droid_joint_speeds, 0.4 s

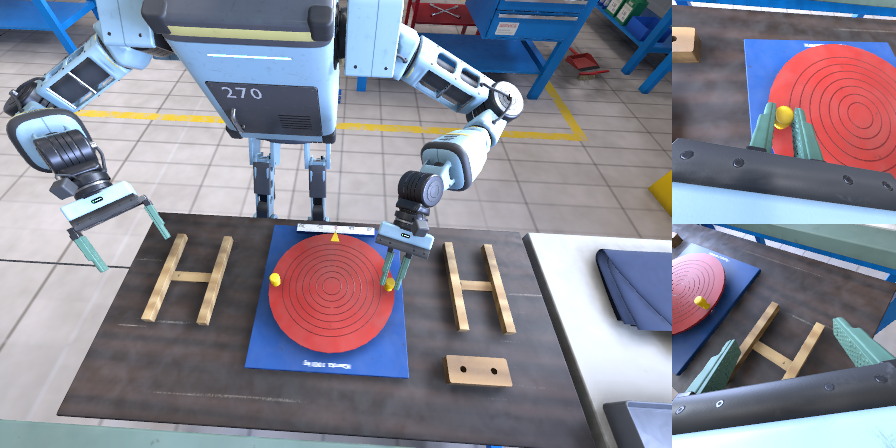R joints 59 60 -41 128 -122 54 15, 499 -197 152, 57 51 -64, 66 -75 0, 110. L joints 34 70 -31 125 -149 43 41, 495 321 70, 73 -22 -64, -30 -95 -1, 20. Torso joints 431. Base. Camera 773 209 670, -57 -2 -82, -6 100 2

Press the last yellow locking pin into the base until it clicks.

[0.01, -0.01, 0.00, -0.01, 0.00, 0.01, 0.00, 0.00, -0.04, -0.07, -0.02, -0.08, -0.07, -0.06, -0.02, 0.99, 0.000, 0.000, 0.000, 0.000]
